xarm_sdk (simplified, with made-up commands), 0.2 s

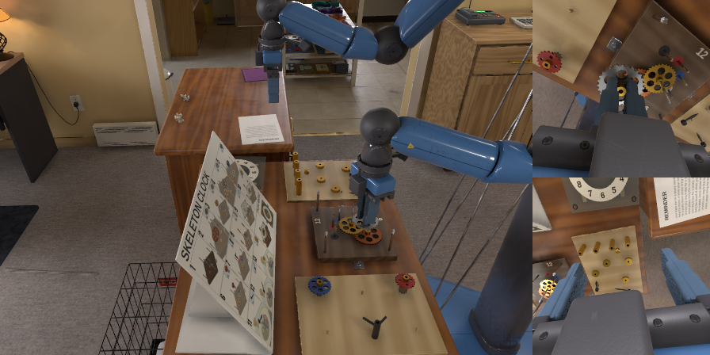R 614 -253 275, 0 0 -100, 0 -100 0, 94. L 420 133 139, 0 1 -100, 38 -92 -1, 11. Base. Camera 644 834 752, 0 -81 -58, -100 2 -2
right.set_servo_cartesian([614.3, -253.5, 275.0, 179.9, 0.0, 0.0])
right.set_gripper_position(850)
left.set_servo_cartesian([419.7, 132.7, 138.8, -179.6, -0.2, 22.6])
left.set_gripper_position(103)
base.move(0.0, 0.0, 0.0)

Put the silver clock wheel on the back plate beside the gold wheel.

right.set_servo_cartesian([614.3, -253.7, 274.9, 180.0, 0.0, 0.0])
left.set_servo_cartesian([422.8, 76.8, 156.5, -180.0, 0.0, 22.6])
left.set_gripper_position(0)
base.move(0.0, -0.1, 0.0)
